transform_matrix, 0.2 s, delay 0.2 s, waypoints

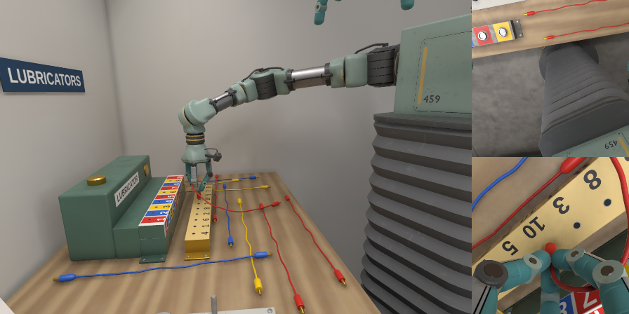R 536 -484 82, 0 0 -100, 100 -1 0, 3, tips 0 -9 147, 9 5 147, -8 5 147. L 381 -22 519, 0 0 -100, 0 -100 0, 142, tips 0 82 147, 71 -41 147, -71 -41 147. Base. Camera 761 344 384, -39 -89 -23, -91 41 -3
right matrix: 0.008 1.000 0.004 0.536 1.000 -0.008 0.001 -0.484 0.001 0.004 -1.000 0.082; gripper: 0.003; thumb: 0.000 -0.009 0.147; index: 0.009 0.005 0.147; middle: -0.008 0.005 0.147
left matrix: 1.000 0.000 -0.002 0.381 0.000 -1.000 0.000 -0.022 -0.002 0.000 -1.000 0.519; gripper: 0.142; thumb: 0.000 0.082 0.147; index: 0.071 -0.041 0.147; middle: -0.071 -0.041 0.147
base: 0.000 0.000 0.000

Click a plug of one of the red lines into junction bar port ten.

right matrix: 0.009 1.000 -0.001 0.534 1.000 -0.009 -0.006 -0.484 -0.006 -0.001 -1.000 0.060; gripper: 0.000; thumb: 0.000 -0.002 0.144; index: 0.000 0.000 0.143; middle: 0.000 0.000 0.143
left matrix: 1.000 0.001 -0.002 0.382 0.001 -1.000 0.000 -0.022 -0.002 0.000 -1.000 0.519
